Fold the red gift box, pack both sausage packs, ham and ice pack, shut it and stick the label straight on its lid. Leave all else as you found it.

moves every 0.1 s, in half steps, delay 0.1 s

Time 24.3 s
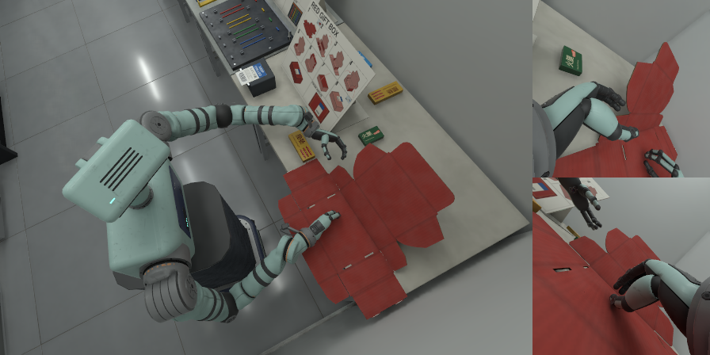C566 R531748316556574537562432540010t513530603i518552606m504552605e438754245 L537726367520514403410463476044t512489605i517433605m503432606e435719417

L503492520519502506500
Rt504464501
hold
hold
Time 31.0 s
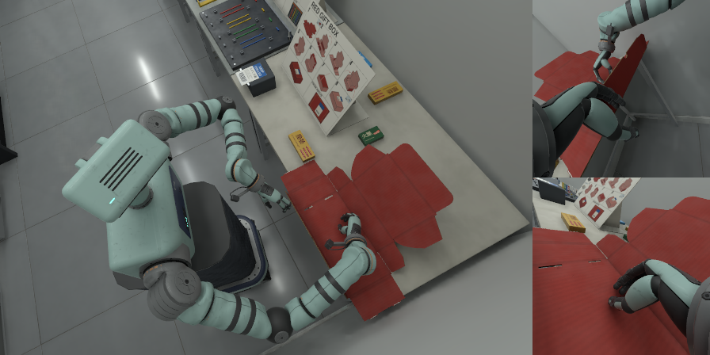C566 R539749312470590532552487584014t513526604i518552605m504552605e483724235 L482747327513596474407521530046t512489605i518433605m504427604e435719417

L525494544501500502500m499505501
Rt500497501i500504501m500500501 L545484541504504505500m499504501
L555482535506508504500m499503501
Rm499501502 L567480520507512506500
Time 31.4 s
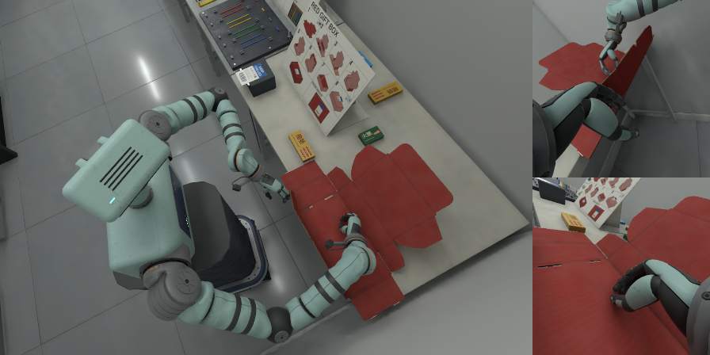C566 R539749312470590532552487584007t513531603i518548604m504552604e483724235 L485748336511596473406519530044t513489605i518433605m504432605e431714424

Rt500496501 L574480505509518507500
Rt499495502m499501503 L574480486513528502500m500499500
Rt499495502 L566482470516538496500
Rt499494502 L547486459516544496500
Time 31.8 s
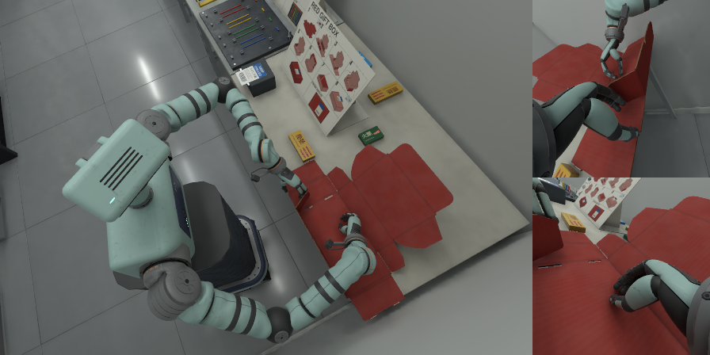C566 R539749312470590532552487584010t513529604i518552605m504552604e483724235 L500744338504598479411513544043t513489605i518433605m503434606e442702423

Rm499502503 L530492455515544495500m500498499
Rt499493501 L514498452514544493500
Rt499493501 L502502454516544492500
Rt499493501 L491506457514546491500
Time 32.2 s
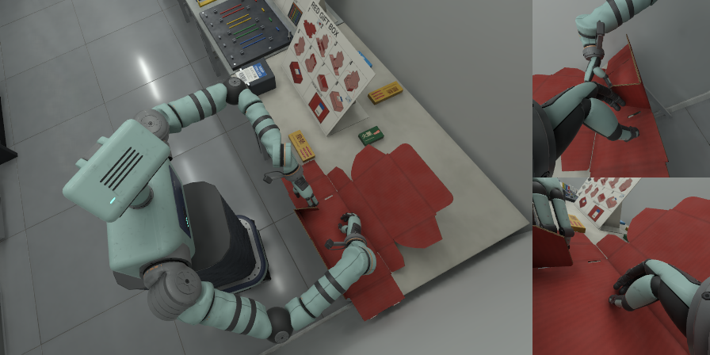C566 R539749312470590532552487584011t513528604i518552605m503552605e483724235 L507743329502599489432510572044t513489605i517433605m503432605e453694413

Rm499503503 L481508460510544492500i501499500
L484504474504526494500m500501500
Rt498494501 L491492493501506497500i501498501
L500456513496482501500
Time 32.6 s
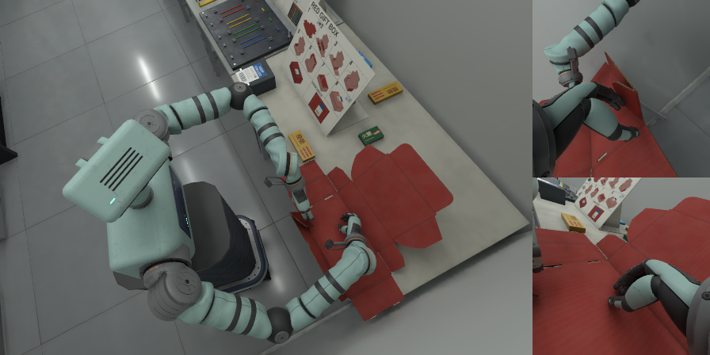C566 R539749312470590532552487584013t513526605i518552605m503552605e483724235 L505744321506600495455507589044t513489605i518433605m503432605e457693407

Rm500503503 L510420526493464505500i500499500
L514408531491456505500
Rm500504503 L514416533491454505500
L515444535493452505500i500501500
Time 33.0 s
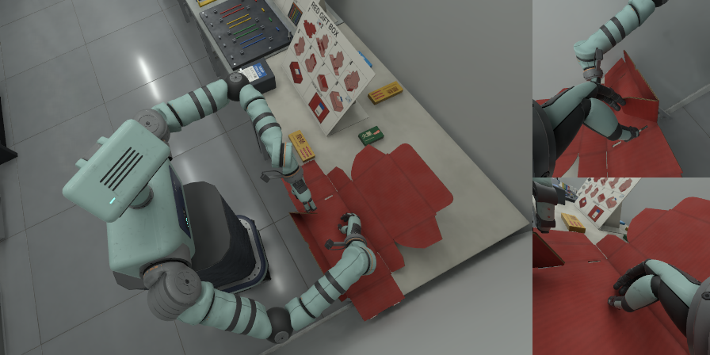C566 R539749312470590532552487584014t514526605i518552605m504552605e483724235 L506730326505600492437509577044t513489605i518432606m503433605e456685412

Rt497495500m499504503 L516476537493452505500i500501500
L518492538493450505500
L520498537495450504500
L520500537495450504500
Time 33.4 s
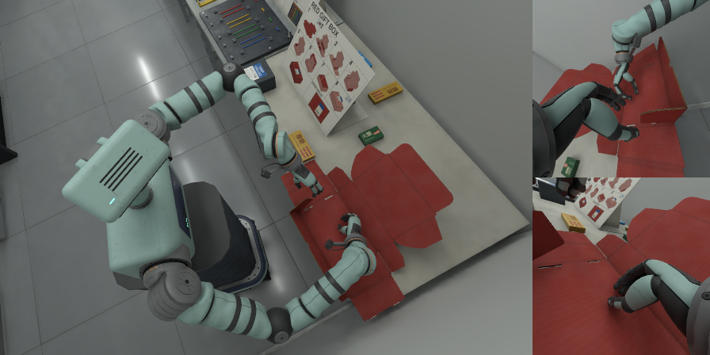C566 R539749312470590532552487584015t513525604i518552605m504552605e483724235 L510723334505599488413510548044t513489605i518432605m503433605e453679416

L522500537495450504500
Rt497497501 L527502539496450506500
L536504540498452505500
Rt497498501m499505503 L547510542500454506500
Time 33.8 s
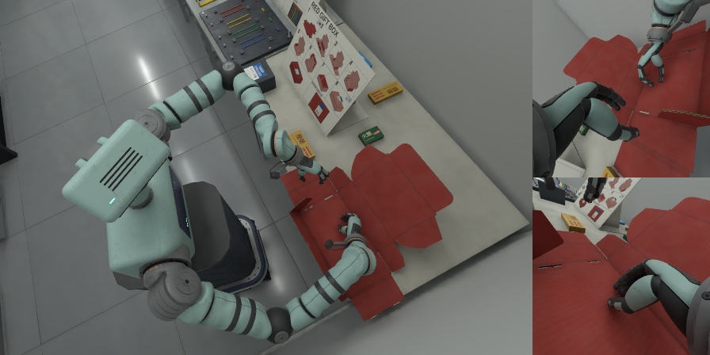C566 R539749312471590532552487584015t513524605i518552605m503552605e483724235 L516723344506599487401507507044t513489605i518432605m503433605e453678416

L558514547503456509500
Rt497498500 L569520554504458511500e523494468
Rm499504502 L575526554504462511500
L563540543505470509500
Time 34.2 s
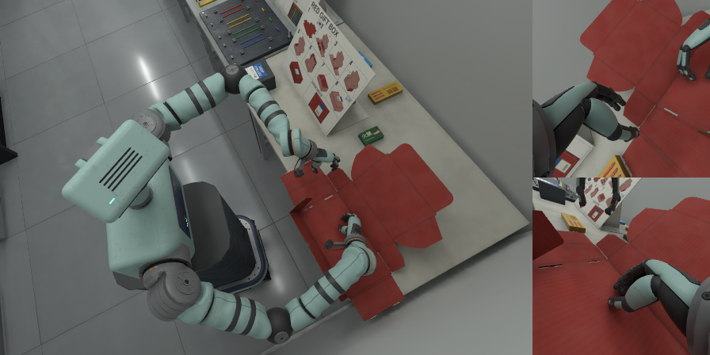C566 R539749311470590532552487584015t513525605i518552605m503553606e483724235 L530727354502599490403500475044t513489605i518432605m503433605e458678409

L542556527504480505500
Rt497498500 L519568512
L500570500499502498500
L476546492495518493500
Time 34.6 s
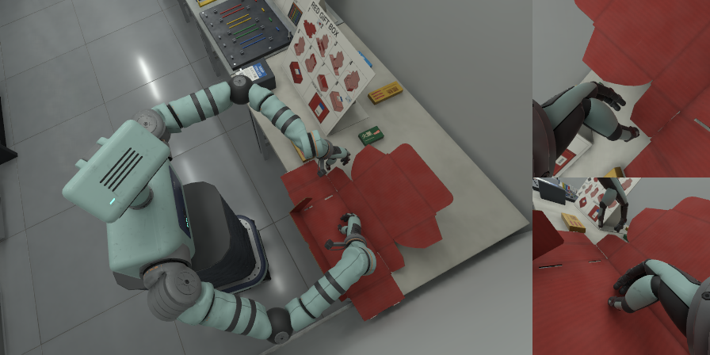C566 R539749311470590532552487584015t513525604i518552605m503553605e483724235 L537738360499600492407496463044t513489605i518432605m503433605e460683405

Rt497499500 L457512486493534488500
L447486472495542487500
L450474456498544490500
L464476447499546492500e492488514
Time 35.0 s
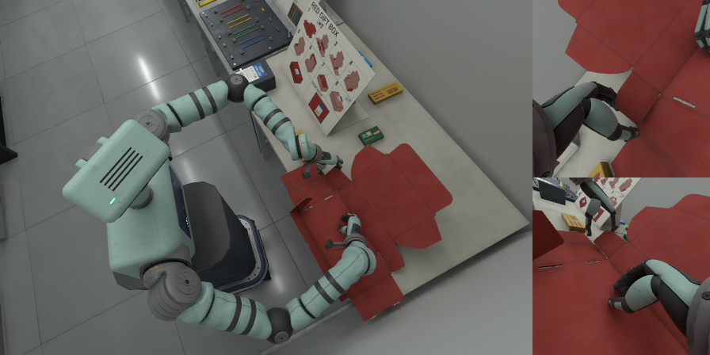C566 R539749311470590532552487584015t513525604i518552605m503553605e483724235 L529743356505599488401503483044t513489605i518432605m503433605e455687413

L481482447500548494500
Rt497500501 L500490449500546494500
L519496448500544494500
L534504447508536493500
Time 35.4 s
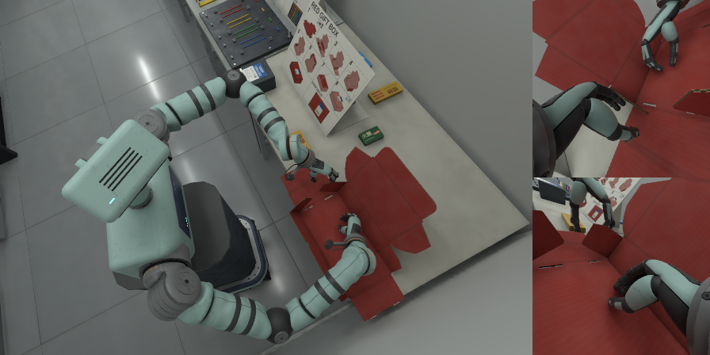C566 R538749311470590532552487584014t513526605i518552605m503553605e483724235 L525739344507599486403510522044t513489605i518433605m503433605e455686412

Rm500503502 L547514453516526492500
L555524465519518493500
L554530480517514494500m501498501
Rt497499500m500502502 L538522493511508496500
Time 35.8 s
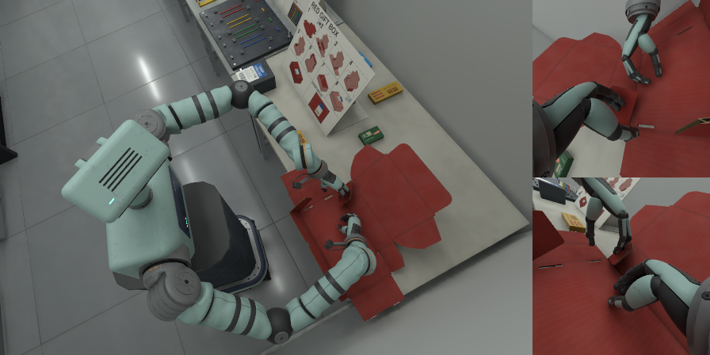C566 R538749311470590532552488584014t513526605i518552605m504554606e483724235 L534742335509599494409511540043t513489605i518433605m503434605e461687402

L514504503
Rt497498499 L493462509498496501500
Rm499502502 L478422510494494502500
Rm499502502 L472406510494494502500m500499500
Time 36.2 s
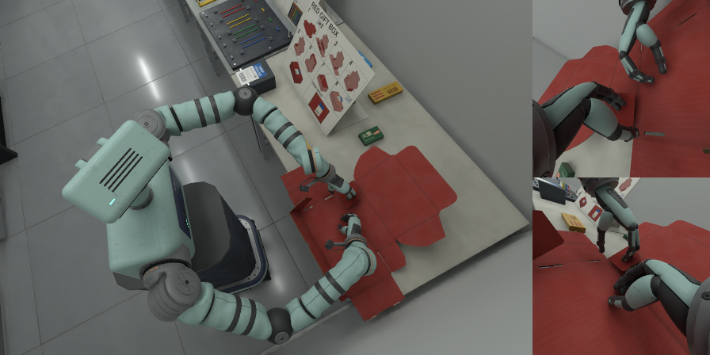C566 R539749311470590532552487584014t513526605i518552605m504553605e483724235 L538739335510599498410510542044t513489605i518433605m504432606e462684401

Rm499502502 L469404509494494502500e489438529
Rt497500500 L470402507493494505500m499500500
L473408508493496505500
L483442506
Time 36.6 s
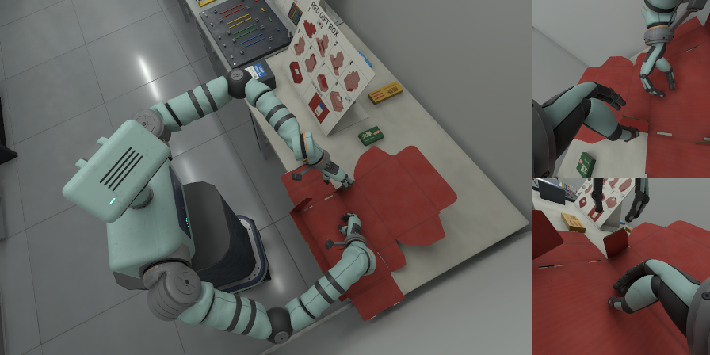C566 R539749311470590532552487584015t513525604i518552605m504553605e483724235 L532721337509599494408511538044t513489605i518433605m504432606e460673406

Rm499502502
Rt497500500
hold
Rt497501500
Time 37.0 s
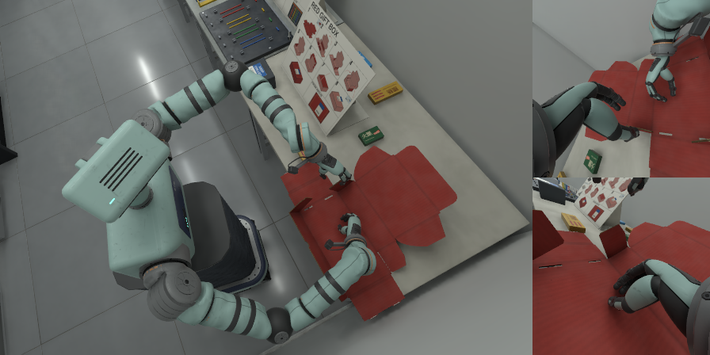C566 R539749311470590532552487584015t513525604i518552605m503553605e483724235 L530714337508599493408511537044t513489605i518433605m503432606e459669408

hold
hold
L501500502
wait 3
Rm499501502e490518514
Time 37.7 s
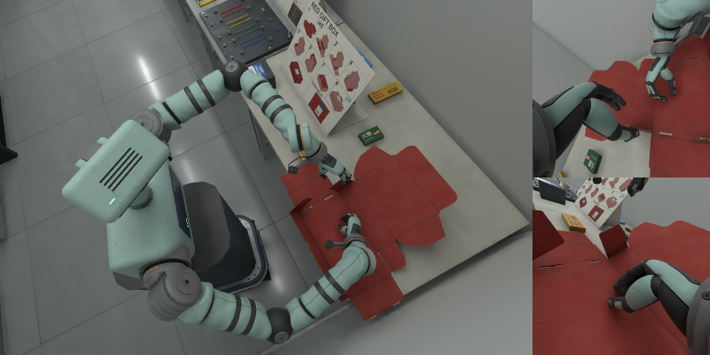C566 R539749311470590532552487584014t513526604i518552605m503553605e483724235 L530714338508599493408511537044t513489605i518433605m503432606e459669408

R496514501e483534534
Rt497501500e477542549
Re476542556
Re475538560
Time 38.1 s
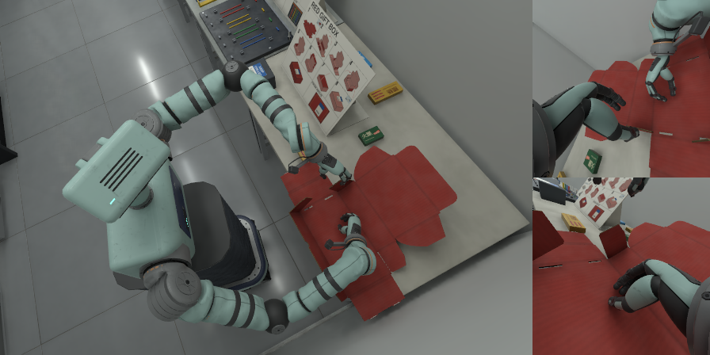C566 R539749311470590532552487584014t512526605i518552605m503553605e481729240 L530714338508599493408510537044t513489605i518433605m503432606e459669408

Re479528552
hold
Rm500502502
hold
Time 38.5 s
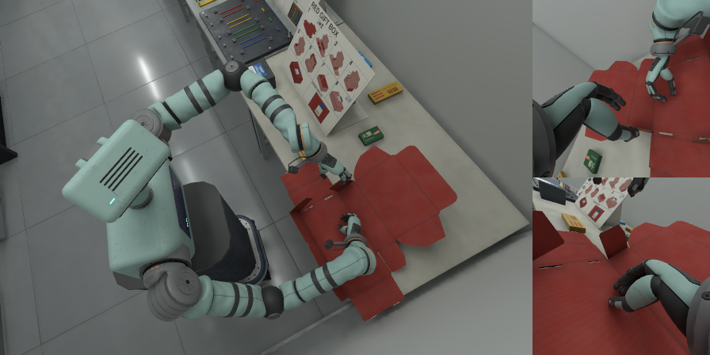C566 R539749311470590532552487584014t512526605i518552605m503553605e478734249 L530714337508599493408510537044t513489605i518433605m503432606e459669408

L500498500
Rt498501499
R496500499t498495499i500506500m500508501 L501508485498500501500
R496474499t498488499i500512500m500515501 L505526460494504500500
R497448480496512495500t500485500i500514500m500517500 L505536445492506501500
R496432448492530484500t502489500m500510499e485506459 L504536441489508500500
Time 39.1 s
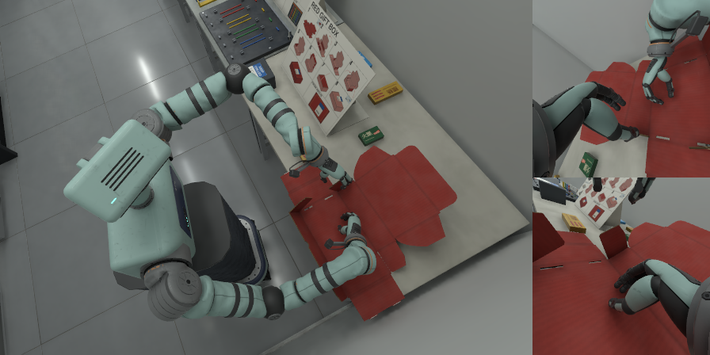C566 R538747311470590531552488584025t511522604i518558605m503560606e478733249 L531717333508599491408511538044t513489605i518433605m503432606e460672405

R489432429488542479500m500503499e474512448 L503538439489506500500
R487434424486544480500m500499500e478504444 L504544441489504500500
R485446423488538483500e478500446 L510556445490502502500
R480460422490530484500m500499500e472502446 L518572449487498505500
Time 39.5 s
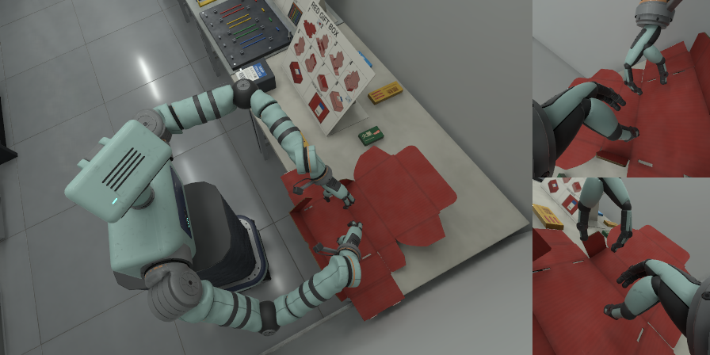C566 R538733298491595529572486568044t512511604i518567605m503569605e474735237 L532726320506598483410513541044t513489605i518433605m503432606e464680397

R469478420491522486500e460508444 L520578455487496505500
R456494416492512490500e446512441 L518578462488494502500
R447506413495504493500e434514441 L510566475492494501500
R440516411496500495500e422516443 L503552490
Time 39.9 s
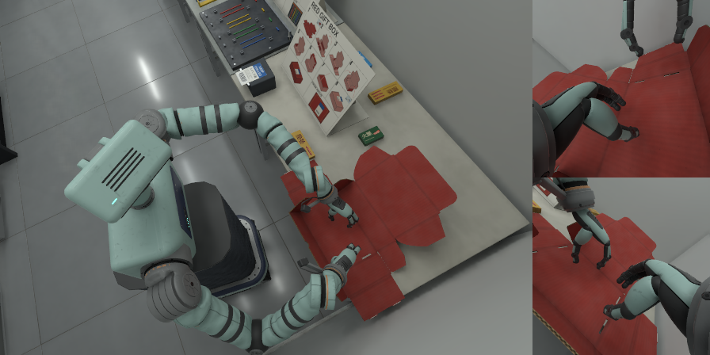C566 R532728280506597523581482556044t513511604i518567605m503568606e464736225 L537743309503597474409513538044t513489605i518433605m503432606e466692385

R438520412496498495500e414516451 L497532499
R438522412496498495500e410512458
R459520434e434508471
R485510471498498501500e474502488
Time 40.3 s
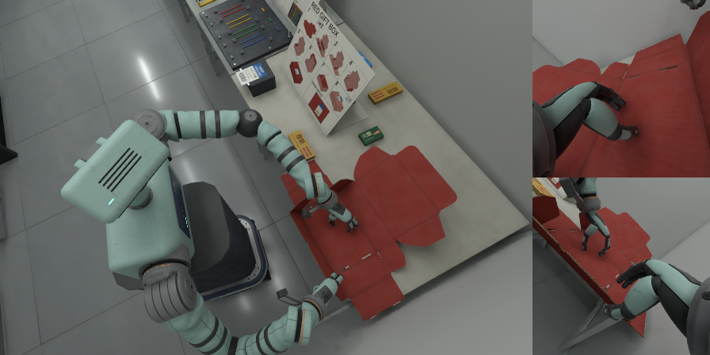C566 R518732260511597521580479556044t513511604i518567605m503568606e445740214 L537749308503596473408513537041t513486604i518433605m503432606e466696382

Lt500504501
hold
Lt499504501
hold
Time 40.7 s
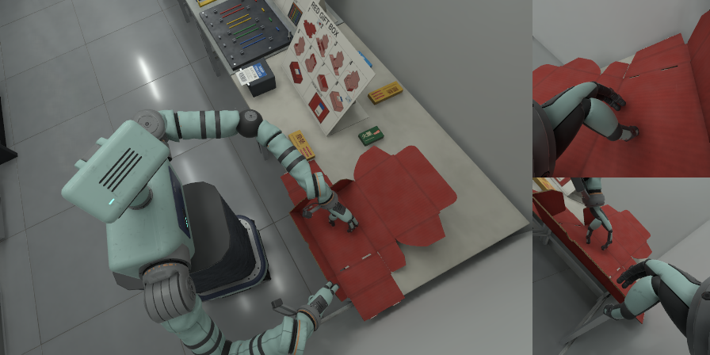C566 R517733256511597520580480557044t513511604i518567605m503568606e442740212 L537749308502596473408513537042t514488604i518433605m503432606e466696382

Lt499504500
R502502499
Lt499505500
hold
hold
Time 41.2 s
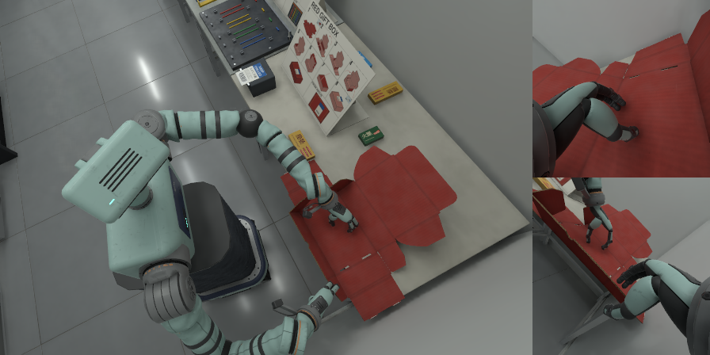C566 R517734256510597520579480557044t513511604i518567605m503568606e442740212 L537749308502596473408513537043t513488604i518433605m503432606e466696382

hold
Re507516530 Lt499505501
Re512530557
Re516532567
Re516524556 Lt499506501
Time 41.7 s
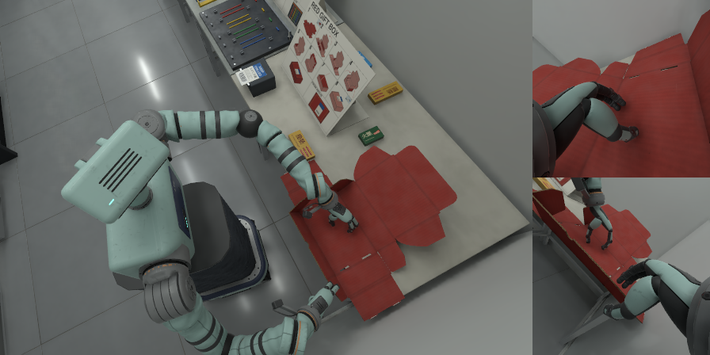C566 R517734256511597520579480557044t513511604i518567605m503568606e443744218 L537749308503596473408513537043t513488604i518433605m503432606e466696382

hold
hold
Lt498507501
hold
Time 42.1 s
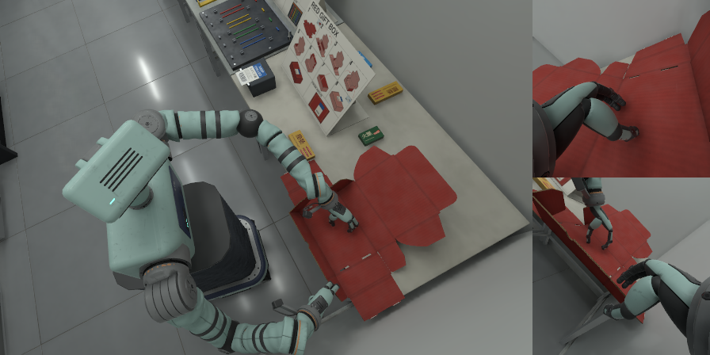C566 R517734256510597520580480557044t513511604i518567605m503568606e444747225 L537749308503596473408513537043t513488604i518433605m503432606e466696382

hold
R498534488497502499500e474518529
R496568476494504496500e449532553
R493578475494504496500e445530554 Lt498507500
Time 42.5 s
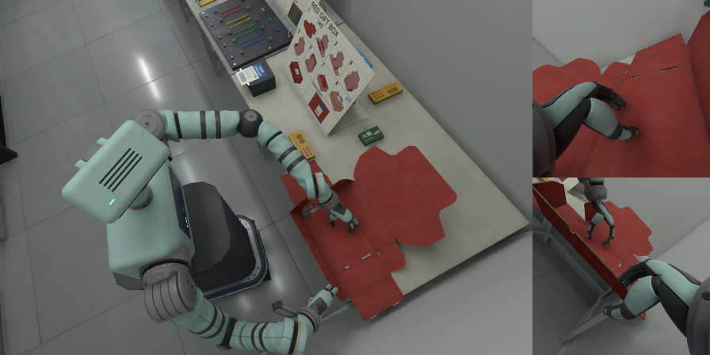C566 R516739254512597519580479557043t513511604i518567605m504565605e442748228 L537748308503596473408513537043t513488605i518433605m503432606e466695382

R500576477493504498500e453518530 Lt499508500
R522546485494502500500i500503500m500505501e488500491 Lt500510500
R542508493492498503500
R556480503491492505500i500504500m500505501 Lt501511500
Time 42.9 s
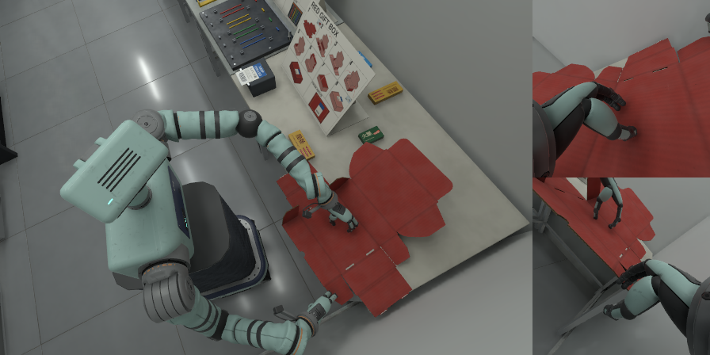C566 R520750250513598514580481557042t513511604i518565605m504565605e437751232 L537748308503596473408513537041t510486604i518433605m503432606e466696382

R562468513491484510500i500505500m499505501 Lt502512500
R561464527489472510500m499507502 Lt504513501
R559468538487460511500i500514502m499514503e605446483 Lt505514501
R546474545488452509500i500517502m499514503e588452496 Lt507513501
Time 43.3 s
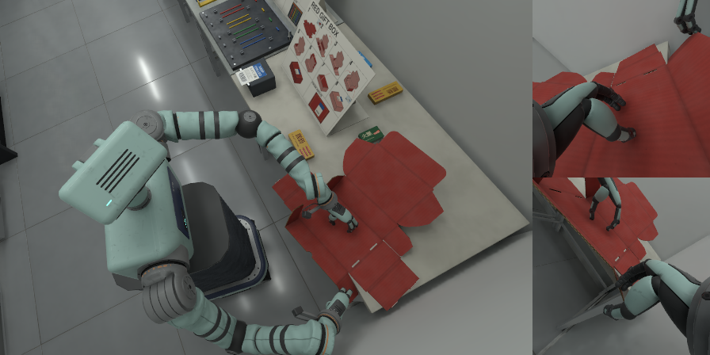C566 R529744252505599509570490570036t513511604i517553602m503565605e451745226 L537748307503596474408513537042t508487604i518433605m503432606e466696382

R532480548491450503500i500527504m500501500e569460502 L501518502t508513500
R520488550494450500500i501536504m500496499e555468510 Lt509513500
R512496551496448499500i501543504e543474514 Lt510512500
R503504550496448499500i502547502e535480515 Lt511511500
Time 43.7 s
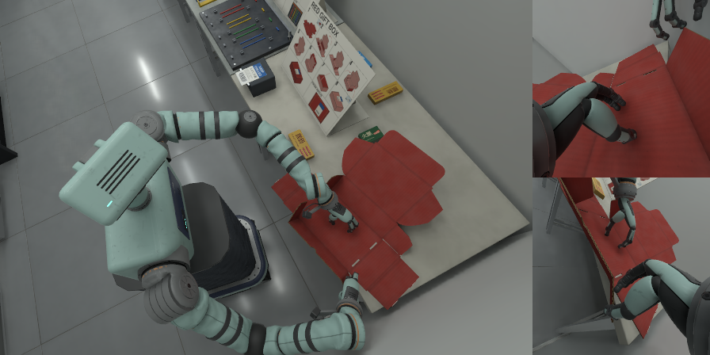C566 R535739260501600504540496592038t513511604i517553603m503569606e467735224 L537748308503597474408513537045t509490604i518433605m503432606e466695382

R493498539497450499500i501508500e529480509
R485496529499450498500t500501501i500487501e525480506 Lt507510500
R483498523499448498500i499483502e526478507 Lt505509500
R482502521500448500500e524478508
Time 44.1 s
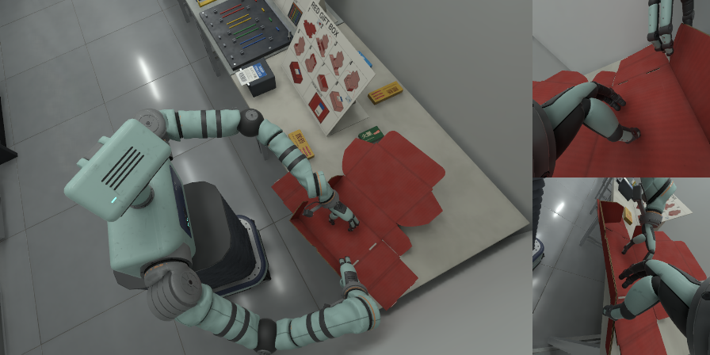C566 R533740270501600502496498600048t513509605i518572606m503568605e475729227 L538749308502596474408512537047t515492604i518433605m503432606e466695382

R483508517503450501500t499502500i500496500e521482505 Lt504507501
R476516511506450500500t499502500e509488497 Lt503505501
R470520507510454498500t498502500e500492487 Lt502503501
R474518503506470500500t494511499i503495499m501497499e495498487 Lt500500501
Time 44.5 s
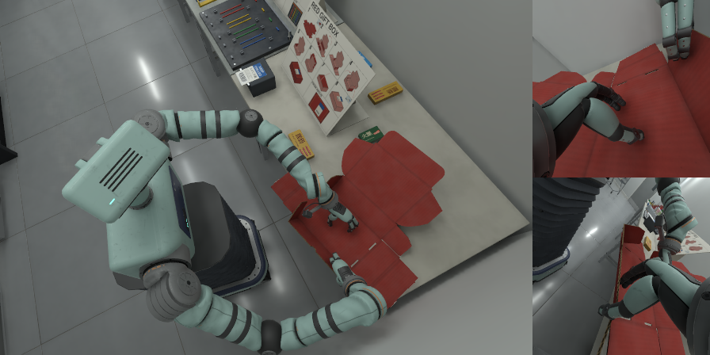C566 R529742272501600506465495593050t521505605i514568605m503568605e477727227 L537749308502596474408512537051t517496605i518433605m503432606e466695382

R484508502501488502500t492523498i504489499m501494499 Lt499498501
R502470499499508504500t491533494i504483497m501491498 Lt498496500
R516438496499520509500t491528495i504484498 Lt498495500
R512450498498516507500t494516497i503489499m500497500 Lt497494500
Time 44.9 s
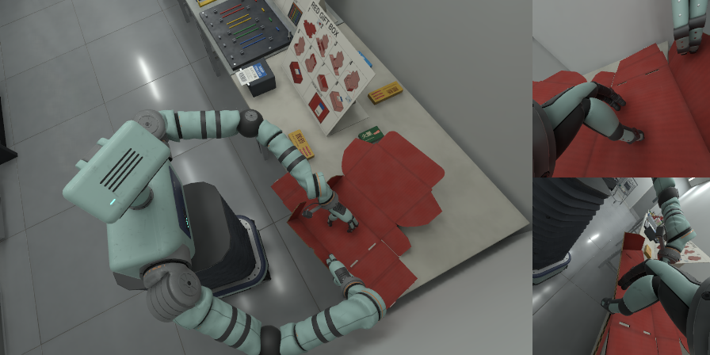C566 R528738271500600509464491593025t520523603i515561604m504561604e477725223 L537749308502596473408512537051t517496605i518433605m503432606e466695382

R504478499t495499501i502500501m500502501 Lt495493500
Rt496489503i501508502m500505501 Lt495492500
Rt497483503i501510501m500504501 Lt494491500
Rt498483502i500510501m500506501 Lt494490500
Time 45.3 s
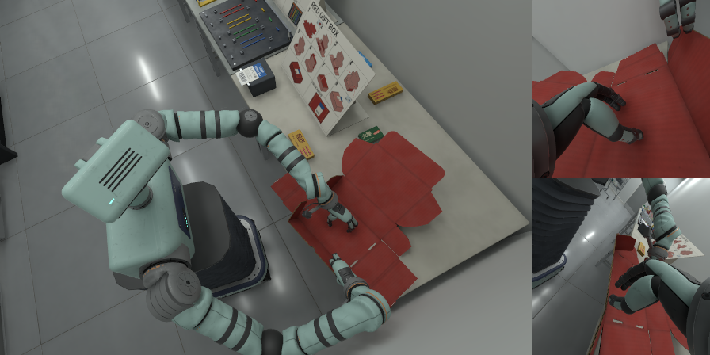C566 R528734271498600508469491595023t514525603i517559605m504563604e479721221 L537749308502596473408512537050t516495605i518433605m503432606e466695382

Lt494489500
R503500501i500504500 Lt494488499
Rt500498500 Lt493487499
Lt493486499
